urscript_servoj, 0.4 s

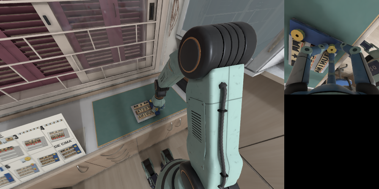R joints 12 19 121 5 29 167, 372 -84 58, 0 0 -100, -100 4 0, 21, tips 0 -19 146, 16 10 146, -16 9 147. Torso joints 188. Base. Camera 50 178 685, 60 -26 -75, -40 -92 0
servoj([0.2073, 0.3261, 2.1204, 0.0793, 0.5146, 2.9104])
rq_move(217)
set_thumb([0.000, -0.019, 0.146])
set_index([0.016, 0.010, 0.146])
set_middle([-0.016, 0.009, 0.147])
set_torso([0.188])
set_base([0.000, 0.000, 0.0000])

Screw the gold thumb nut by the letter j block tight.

servoj([0.2071, 0.3201, 2.1185, 0.0762, 0.5233, 2.1725])
rq_move(197)
set_thumb([0.000, -0.025, 0.146])
set_index([0.021, 0.013, 0.146])
set_middle([-0.023, 0.013, 0.146])
set_base([0.000, 0.000, 0.0001])
